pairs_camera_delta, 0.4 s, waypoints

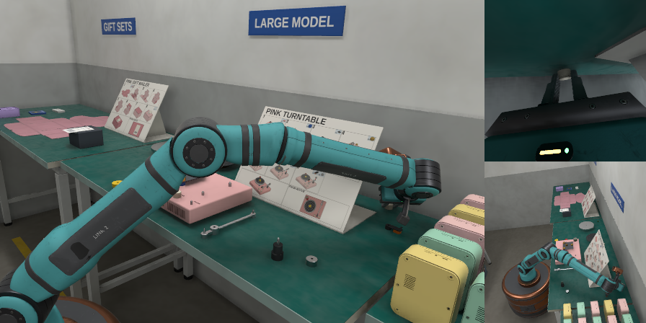R 448 128 1101, 2 38 92, -100 -5 5, 22. Base. Camera 460, 3 -95 -30

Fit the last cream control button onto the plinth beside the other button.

position x=+2 y=-16 z=-26 rotation rx=+0.0 ry=+0.0 rz=-0.1 grip=-22 | base forward=+0 left=+0 turn_left=+0.0
